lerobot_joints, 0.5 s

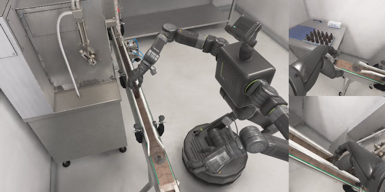R joints 107 37 -93 93 68 -74 60, 598 -147 980, 0 0 -100, 100 0 0, 9, tips 15 36 124, 23 58 124, 6 60 125, -10 42 56, -22 42 51. L joints 116 90 -84 107 -93 64 -112, 490 429 1101, 37 -53 -76, -82 -57 0, 55, tips 15 -12 125, 24 -81 125, 6 -82 125, -10 -40 66, -21 -39 60. Torso joints 226. Camera 757 784 1884, -15 -68 -72, -97 26 -4
{"right_j1.pos": 107.1, "right_j2.pos": 36.8, "right_j3.pos": -92.6, "right_j4.pos": 93.1, "right_j5.pos": 67.7, "right_j6.pos": -73.6, "right_j7.pos": 59.9, "right_grip.pos": 9, "right_thumb_x.pos": 15.4, "right_thumb_y.pos": 35.5, "right_thumb_z.pos": 123.6, "right_index_x.pos": 23.0, "right_index_y.pos": 58.3, "right_index_z.pos": 124.2, "right_middle_x.pos": 5.9, "right_middle_y.pos": 60.2, "right_middle_z.pos": 125.3, "right_ring_x.pos": -10.4, "right_ring_y.pos": 42.3, "right_ring_z.pos": 56.0, "right_little_x.pos": -22.0, "right_little_y.pos": 41.6, "right_little_z.pos": 50.9, "left_j1.pos": 116.2, "left_j2.pos": 89.6, "left_j3.pos": -83.9, "left_j4.pos": 106.7, "left_j5.pos": -93.4, "left_j6.pos": 63.9, "left_j7.pos": -111.9, "left_grip.pos": 57, "left_thumb_x.pos": 15.3, "left_thumb_y.pos": -11.7, "left_thumb_z.pos": 124.5, "left_index_x.pos": 23.7, "left_index_y.pos": -81.2, "left_index_z.pos": 125.2, "left_middle_x.pos": 6.2, "left_middle_y.pos": -82.1, "left_middle_z.pos": 125.3, "left_ring_x.pos": -9.5, "left_ring_y.pos": -40.2, "left_ring_z.pos": 65.8, "left_little_x.pos": -20.9, "left_little_y.pos": -38.8, "left_little_z.pos": 59.7, "t1.pos": 226.2}

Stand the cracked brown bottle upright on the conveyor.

{"right_j1.pos": 107.1, "right_j2.pos": 36.8, "right_j3.pos": -92.7, "right_j4.pos": 93.1, "right_j5.pos": 67.7, "right_j6.pos": -73.6, "right_j7.pos": 59.9, "right_grip.pos": 18, "right_thumb_x.pos": 15.4, "right_thumb_y.pos": 30.5, "right_thumb_z.pos": 123.9, "right_index_x.pos": 23.3, "right_index_y.pos": 63.3, "right_index_z.pos": 124.2, "right_middle_x.pos": 5.9, "right_middle_y.pos": 64.7, "right_middle_z.pos": 125.5, "right_ring_x.pos": -10.6, "right_ring_y.pos": 42.5, "right_ring_z.pos": 55.7, "right_little_x.pos": -21.5, "right_little_y.pos": 41.3, "right_little_z.pos": 51.4, "left_j1.pos": 116.2, "left_j2.pos": 89.6, "left_j3.pos": -83.9, "left_j4.pos": 106.6, "left_j5.pos": -93.4, "left_j6.pos": 63.9, "left_j7.pos": -111.9, "left_grip.pos": 57, "left_thumb_x.pos": 15.6, "left_thumb_y.pos": -12.0, "left_thumb_z.pos": 124.0, "left_index_x.pos": 23.8, "left_index_y.pos": -81.2, "left_index_z.pos": 125.1, "left_middle_x.pos": 6.3, "left_middle_y.pos": -82.0, "left_middle_z.pos": 125.3, "left_ring_x.pos": -9.6, "left_ring_y.pos": -40.2, "left_ring_z.pos": 65.8, "left_little_x.pos": -20.6, "left_little_y.pos": -38.8, "left_little_z.pos": 59.8, "t1.pos": 226.2}
